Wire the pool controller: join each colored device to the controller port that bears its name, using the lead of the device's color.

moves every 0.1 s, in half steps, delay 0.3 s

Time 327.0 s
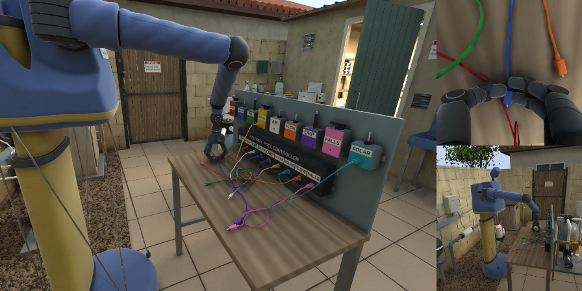C519 R496631568500600500402500478003t500484657i515507660m485514660e514482479

R468392486500538500500t500518489i500484490m500483490e512444470
R470388486500548502500t500519488i500483489m500482489
R474392489498554502500m500482490
R481392494498556502500
R493396505498558502500e500452488
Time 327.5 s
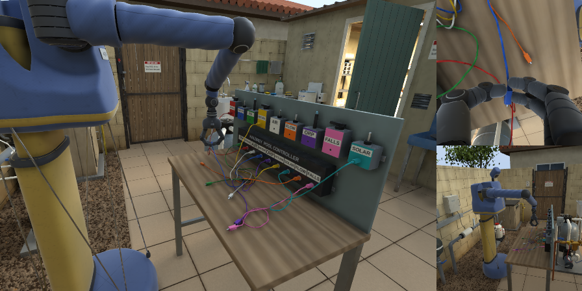C519 R489601563500600501401500513003t500484657i515506660m485513660e518467471

R506404511498560502500e494430501
R520412520498562502500e490424508
R535420529500560502500e490440508
R551434539500558500500e487442516
R567450544500556500500e485456526
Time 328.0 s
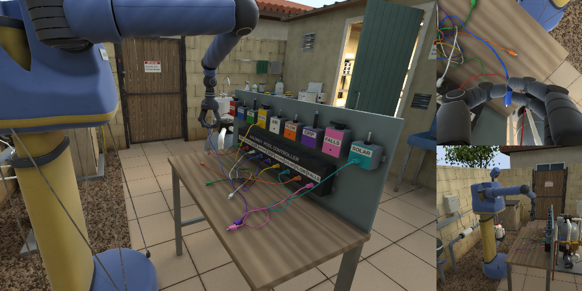C519 R490577565500600500419500559003t500484657i515506660m485513660e517450468

R580470549500544498500e488484530
R586494548500530498500
R577508542500518498500
R561510533500508498500
R541508520501502496500
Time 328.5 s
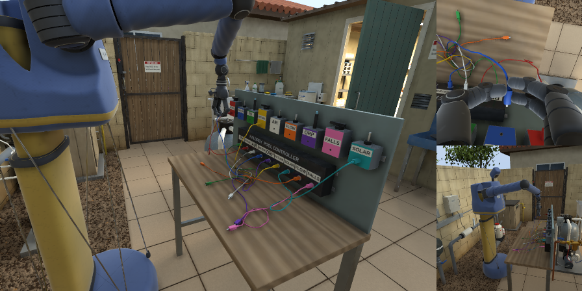C519 R509567577500600500452500588003t500484658i515506660m485513660e514442474

R520506512
R507502505t500518489i500484490
Rt500515491i500487492m500486492
R498498502t500514492i500488493m500487493
hold
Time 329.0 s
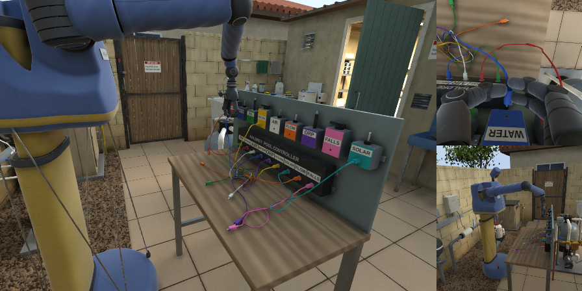C519 R520569582501600500456500590003t500484658i515506660m485513660e513445479

hold
R502500502
R507500505500498502500
R513500509500496502500
R518502512500496502500
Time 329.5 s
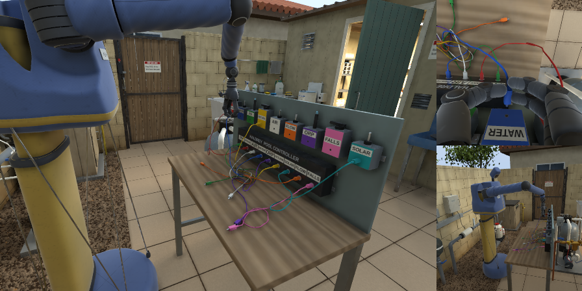C519 R520570582502600500456500590003t500484658i515506660m485513660e513445479

R518502512
R513500509500498500500e495502515
R509496508
R509494508
R509498506
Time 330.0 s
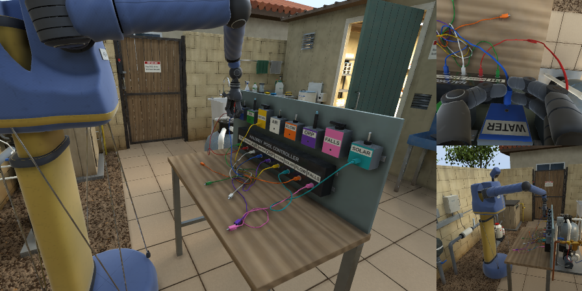C519 R525571584500600500453500588003t500484658i515506660m485513660e512446482

R509498506
Rt500516491i500486492m500485492
R504496503t500518489i500484490m500483491
Rt500520488i500483489m500482490
Rt500520487
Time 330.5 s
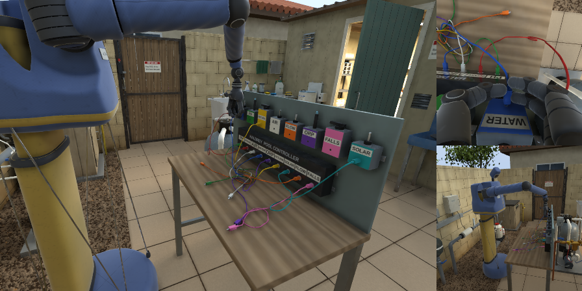C519 R527570586500600500453500588003t500484658i515506660m485513661e512446483

R504496503i500482489
R507494505503500496500m500481489
R513494507503500495500
R516492509503502495500
R520492510
R515494509501500496500
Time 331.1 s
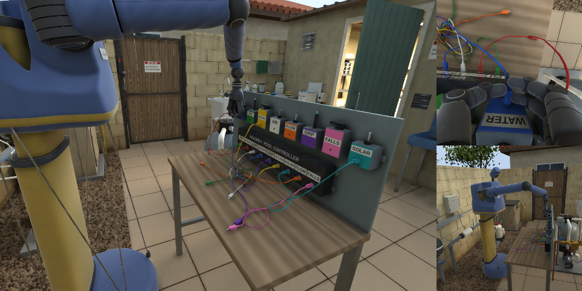C519 R527570586501600501453500588002t500484658i515506661m485513661e512446482

hold
hold
R509496506500500500500
R505496505t500514491i500491493m500489492
R500498502t500500499i500507498m500502497
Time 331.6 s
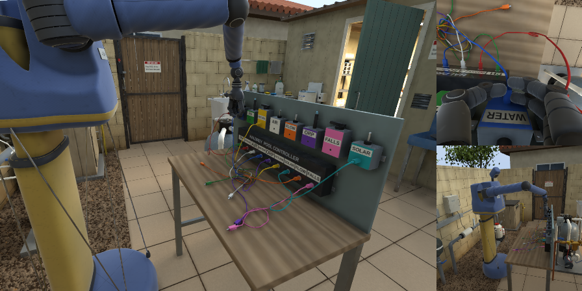C519 R528570586504600502453500588002t500484659i515506660m485512661e512446483

R498498502t500490500i500515499m500512499
R496498501t500488501i500517500m500513499
R494494501t500488501i500516501m500512500
R489478496500496500500t500496500i500508501m500505500
R484460491500486500500
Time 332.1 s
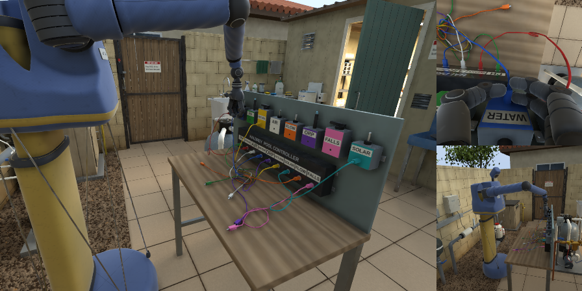C519 R529570587503600502453500588015t500479658i515515659m485519659e512446482

R477442473500466500500e500450471
R470434455500446500500t500501500e501434455
R469444441500436500500e503440444
R468464436498430502500e503452444
R470482435498428502500e503460445
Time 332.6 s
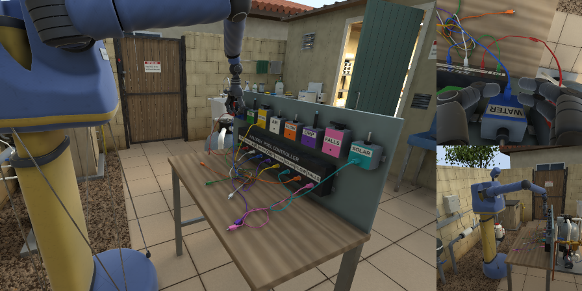C519 R524559581503600503433500575031t500472658i515526660m485526660e512435475

R472490433498430502500
R471500431498430502500m500499501
R471506431498430502500
R469512429498430500500e502478451
R469516429498430500500e499478453
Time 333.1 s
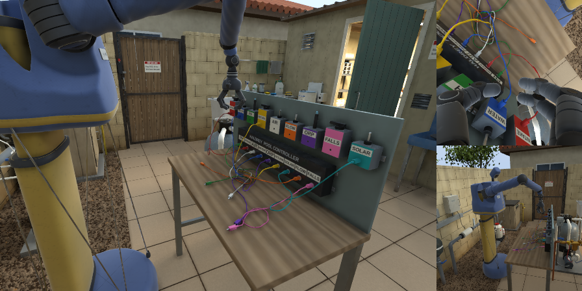C519 R518555564501600503403500525030t500473659i515526660m485526660e513423459

R470524427498430500500e501484455
R470530427498430502500e502492458
R468534426498430500500e502494460
R468540426498430500500e504500460
R468546426498430500500e508512459
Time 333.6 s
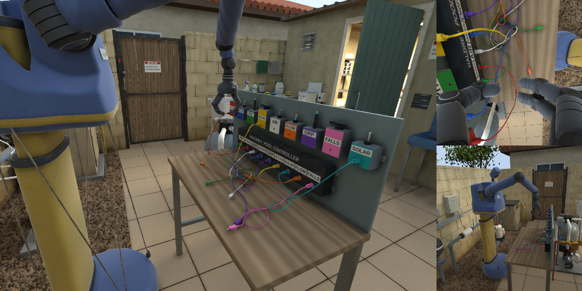C519 R511560544500600503408501460030t500473659i515526660m485526660e513417446

R470554427500430500500e519544447
R470564425500430500500e527578434
R470574425498428500500e527584438
R469584429498428498500
R469594433498430498500
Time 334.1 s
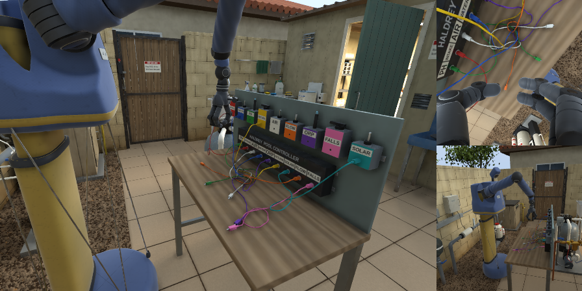C519 R502575522499600501458500409030t500473659i515526660m485526660e516425432

R470602437500434498500
R473608440500436498500e513568484
R478612447500442498500e513568496
R482610456500450498500e511580496
R487596471500460498500e509600473
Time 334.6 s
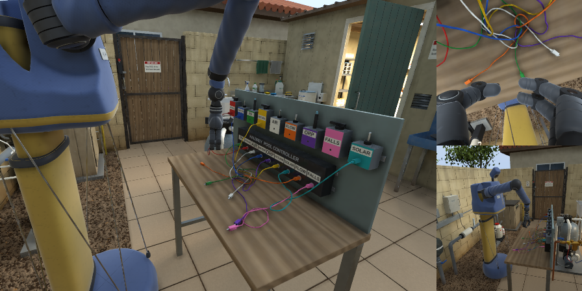C519 R495601503499600500521500402030t500473659i515526660m485526660e521442425

R489578482500472500500e505608454
R496552491500484500500e502584462
R496532497500492498500e501554476
R498512502e500524488
Re501510494
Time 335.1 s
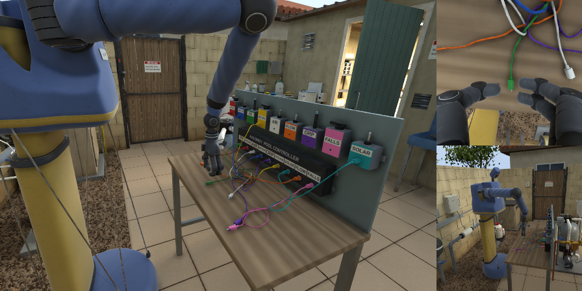C519 R493625496499600500551500414030t500473659i515526660m485526660e523466420

hold
R500496502
hold
hold
R498506502500498500500t500505500i500495500m500495500
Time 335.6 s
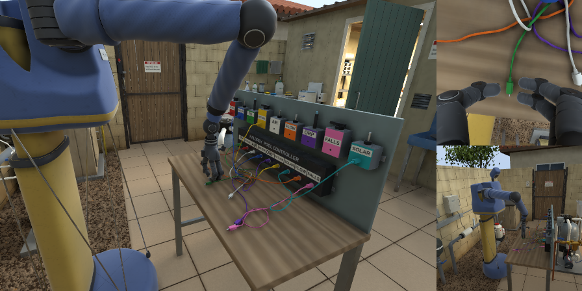C519 R493627496500600500553500415030t500473659i515526660m485526660e523469419

R498516502500496500500e497534485
R498528502498496500500i500495500m500494500e496562471
R496534497498496500500t500503500i500495500m500494500e492572468
R498530498i500495500m500494500e493556472
R498518500t500503500i500495500m500494500e494538478
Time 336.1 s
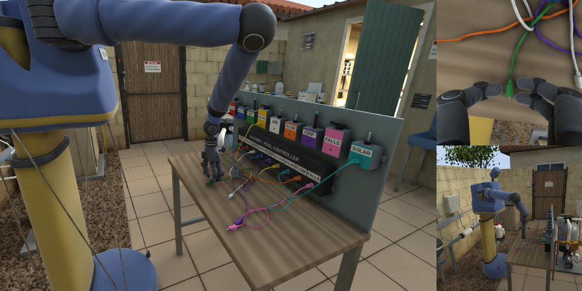C519 R493632496500600500555500416020t500478659i515521660m485520660e522475417

R498506502500500500500t500503500i500495500m500494500e494530478
R498500502t500504500i500495500m500494500e494526480
R498502502t500499500i500495500m500498500e494526480
Ri500495500m500500499e494524480
Ri500495500
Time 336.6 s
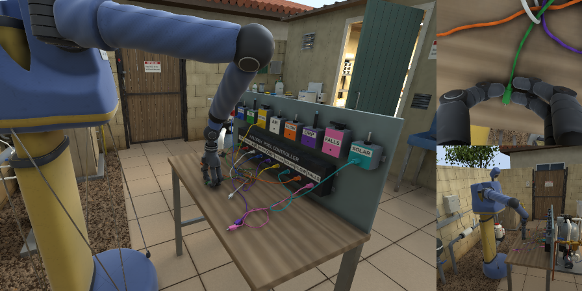C519 R493636496499600500556500417009t500481659i515514660m485513661e521486412

Ri500495500
Ri500495500
Ri500495500
Ri500495500
Rt500509496i500495497m500494497
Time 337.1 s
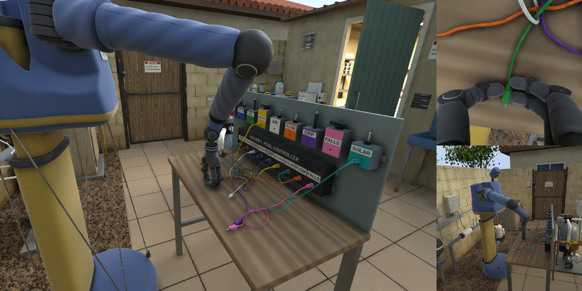C519 R493636495500600500555500417009t500479658i515509660m485513660e520488409

Rt500517492i500489493m500488494
Rt500522487i500485489m500483490
R494498501i500484490m500484491
R490490500
R480480496t500518490i500485491m500485492
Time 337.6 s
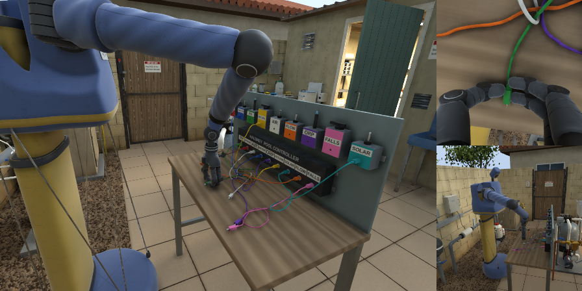C519 R493636496500600500555500417004t500483657i515507659m485512659e520488409

R460466488500504500500t500515493i500487493m500487494
R436460483500510500500t500514493i500488493m500488494
R413464477500516500500i500487493m500487493
R397472473498518500500t500515492i500486492m500486493e499508496
R391478472498522500500t500517490i500484490m500484491e501510506
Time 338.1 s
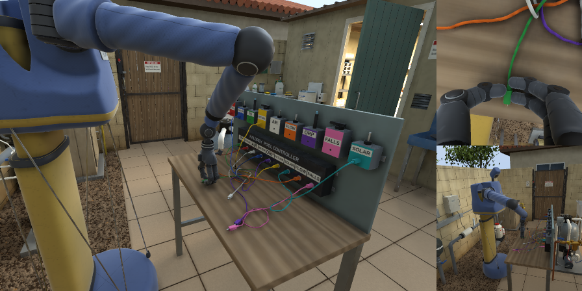C519 R485630493500600500552500415004t500483658i515508660m485513660e520486407

R391478474498526500500t500519489i500483489m500483490
R389474476500532502500t500520488i500482489m500482489
R392466479500540502500
R406452489498550500500e509502547
R426440502498556500500e512480564
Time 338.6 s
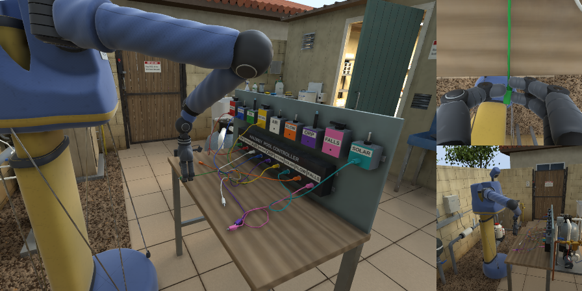C519 R457623485500600500532500405004t500484658i515508660m485512661e520490410

R456428518498560502500e511456557
R484420531498560502500e511438545
R506412542498560502500e510420533
R517410546498560500500e509412524
R530410553500562500500e504408511
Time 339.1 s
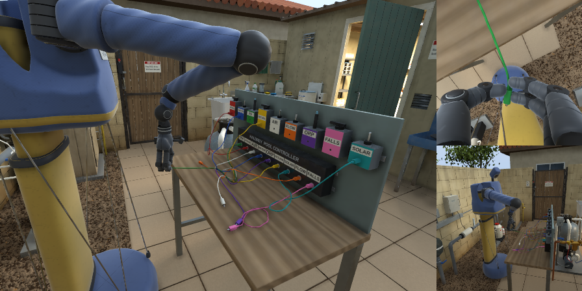C519 R442607487500600500481500402003t500484658i515507661m485512661e522483425

R538414556500560500500
R544424556500560500500
R551430559500560500500
R555444560500560502500
R557450560500560500500e495448495
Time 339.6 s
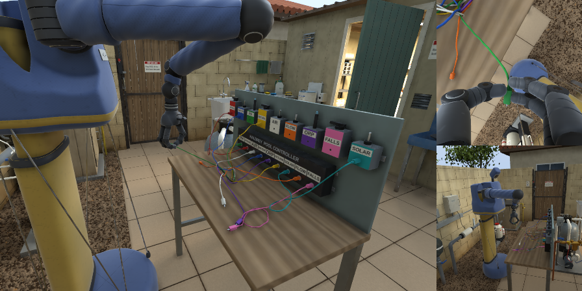C519 R451584500500600500431500427003t500484658i515507661m485512661e523460431

R560458559500560500500e490424510
R563462562500560498500e489432516
R567468562500560498500e495468505
R569474561500560500500e497490504
R572478557500558500500e499496506
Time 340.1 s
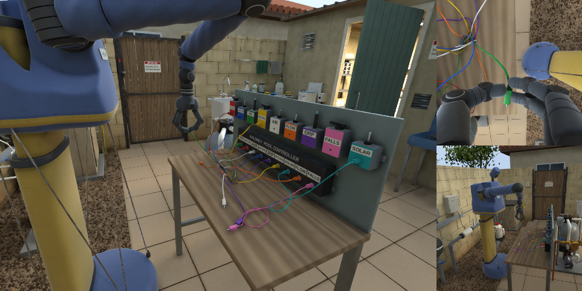C519 R469571518500600500402500481003t500484658i515507661m485512661e521443434

R574480558500558498500e500500510
R574482560500560498500e501504515
R574484560500560498500e497486524
R578488556500560498500e492470531
R582492557500558498500e496488530
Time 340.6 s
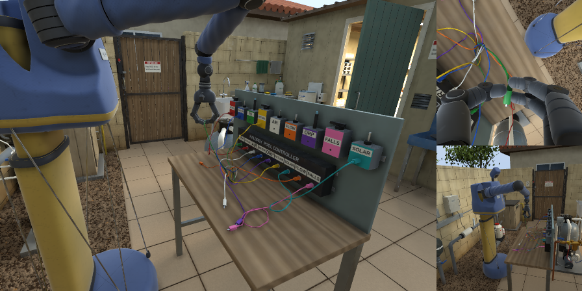C519 R487566532499600500405499531003t500484658i515507661m485512661e521441437

R589498554503558496500e501514525
R591504553503556496500e503524527
R594508549501550496500e502528533
R591510547501542496500e501528537
R575512542500528498500e501528537
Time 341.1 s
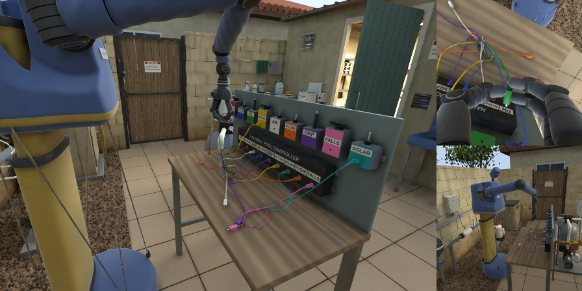C519 R513566549500600500439500579003t500484658i515507660m485512661e520440446

R559512532500516498500e500522531
R538508522501508496500
R522504513
R509500506t500518489i500483490m500483490
Rt500515492i500486492m500485492
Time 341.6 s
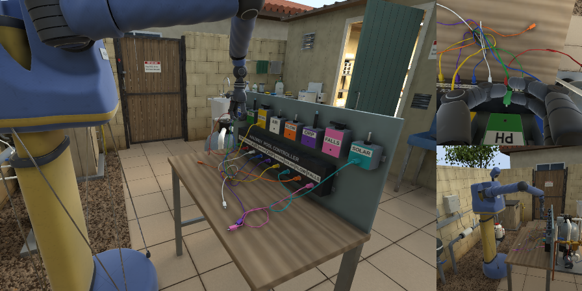C519 R530569557500600500456500590003t500484658i515507660m485512661e519445455

Rt500514492i500487492m500486492
hold
Rm500486492
hold
hold
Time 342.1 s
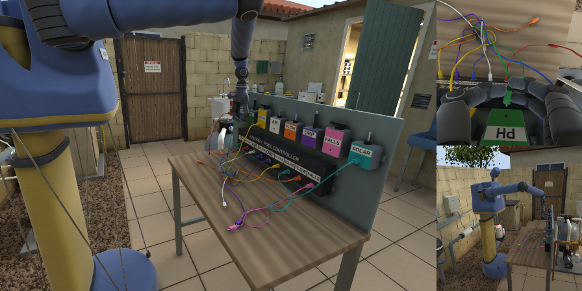C519 R531569558501600500456500590003t500484658i515507661m485513661e519445455

hold
hold
hold
hold
hold
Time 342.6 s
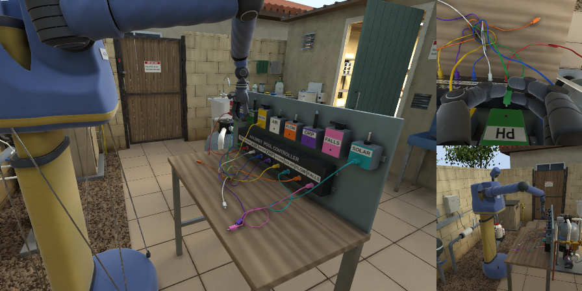C519 R531569558501600500456500590003t500484658i515507661m485513661e519445455

R501498504500498500500
R507500505500494502500
R515500507500490502500
R518500510500490502500
R516498509500492500500
R513498507
R511496506
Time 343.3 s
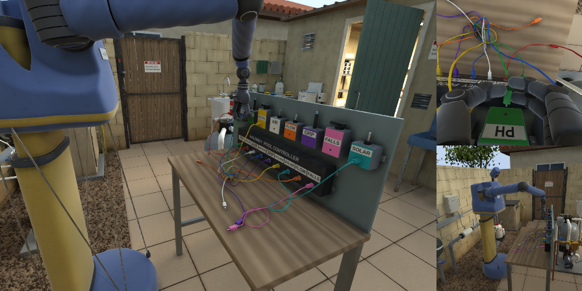C519 R534570559500600500451500587003t500484658i515507661m485513661e519445457

R509498506
R509498506
R509496506
R505496505
R501496504t500517490i500485491m500484491
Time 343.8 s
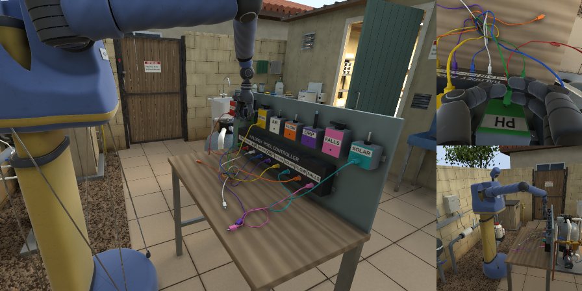C519 R538570561500600500449500586003t500484658i515507661m485512661e519446459

Rt500518489i500484490m500483490
Rt500520487i500482488m500481489
hold
R505494505501500496500
R511492508503500495500
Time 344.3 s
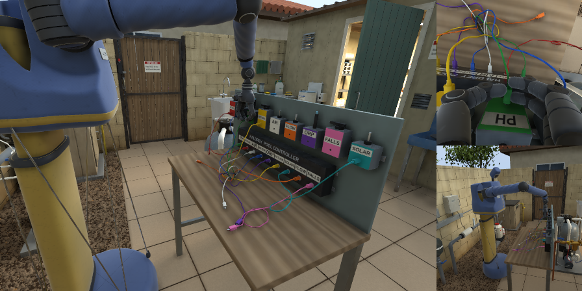C519 R539570561500600500449500586003t500484658i515507661m485512661e519446460

R515492509503500495500
R516494509
R513494509
hold
hold
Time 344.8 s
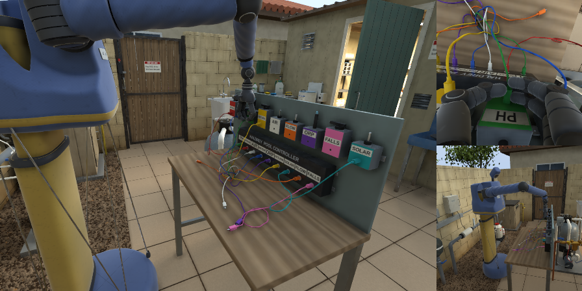C519 R540570562502600502449500586003t500484658i515507660m485512661e519446460

R507496505i500482489
R503496505t500514492i500491493m500489492
R499496504500500500500t500500499i500506498m500503497e498494502
R496498501t500491500i500515499m500513498
Rt500488501i500517500m500514499
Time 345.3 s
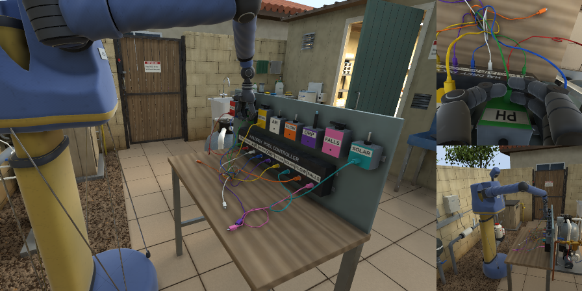C519 R540570562503600502449500586003t500484658i515507660m485512661e519446460

R493494503t500488501i500515501
R488478500500496500500t500495501i500507501m500505501
R480460496500490500500t500499500m500501500
R459442492500472500500t500501500
R435438489500452500500
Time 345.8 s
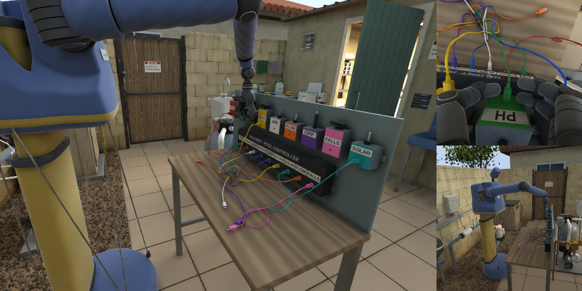C519 R540569562502600502448500585032t500471659i515526660m485526660e518444459

R420456490498438502500t500501500e492454490
R413480495498432502500e492464500
R413498499498430502500e493476507
R415506497498432502500e494484509
R416506500498432502500e493484513
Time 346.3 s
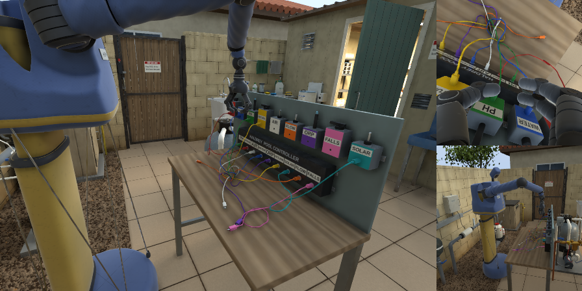C519 R523557559502600503416500555031t500473659i515526660m485526660e516432455

R414510499500430502500e493484517
R413526499500430502500
R415544497498432500500
R421572498498436500500
R429594500500440500500e501548547
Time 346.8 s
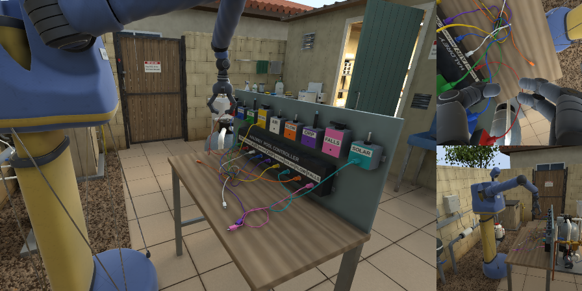C519 R501561558500600502400500492030t500473659i515526660m485526660e514427459

R439612500500448500500e502560549
R447616500500456500500
R453620499500462500500
R460620498500466500500e502582541
R466620497500470500500e498582542
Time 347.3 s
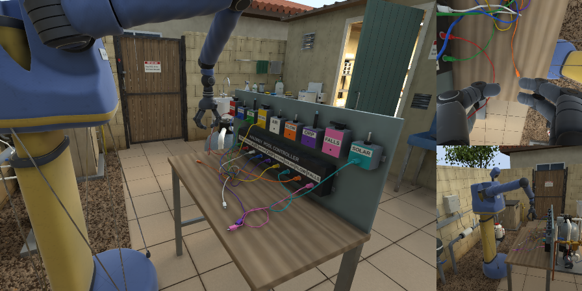C519 R483587557500600500418500443030t500473659i515526660m485526660e514439472

R474616499500474498500e497586536
R482600500500480498500e504602509
R488580500502486498500
R495554497502492500500e504572489
R496530499500496500500e505554483
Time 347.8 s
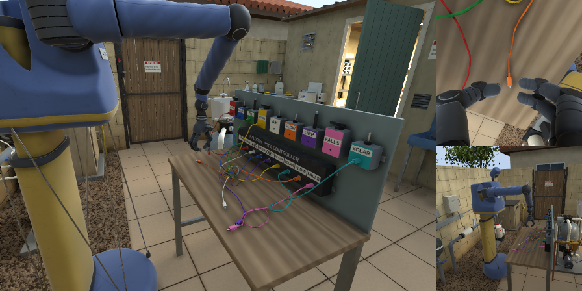C519 R475619557500600500436499423030t500473659i515526660m485526660e514463482

R496512501e502536490
R497502504500500498500e500512498
hold
hold
hold
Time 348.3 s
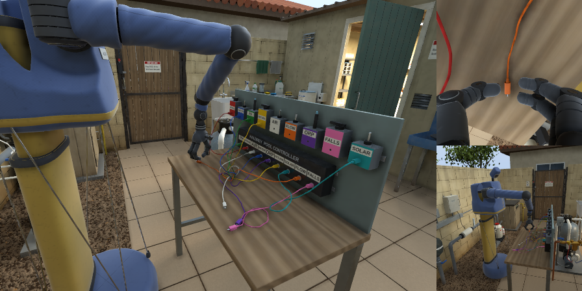C519 R475627557500600500439500420030t500473659i515526660m485526660e515474480

hold
R500498500
R500498500
hold
hold
R497508504500498500500t500505500i500495500m500495500
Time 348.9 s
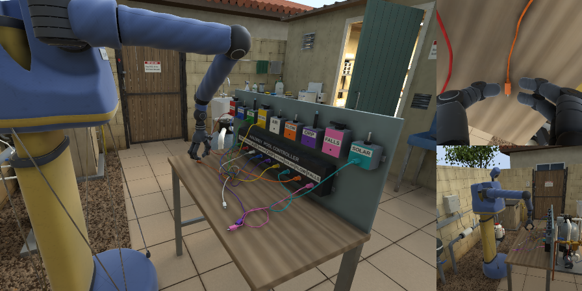C519 R475627557500600500439500421030t500473659i515526660m485526660e515474480

R497520505500494500500
R497530505500492500500i500495500m500495500
R497534505500492500500t500503500i500495500m500495500e496546501
R497528504i500495500m500495500e501550486
R498518502t500503500i500495500m500495500e501540486
